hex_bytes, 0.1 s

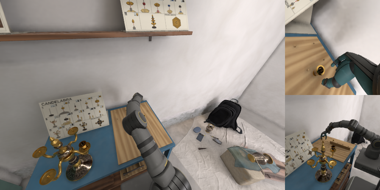R -106 622 644, 0 100 0, -58 0 81, 28, tips 13 11 105, 13 67 106, 5 36 62. Base. Camera 707, 0 59 81, 100 0 0

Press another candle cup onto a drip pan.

803801810800800800A4F800800800800800800800800800800800800
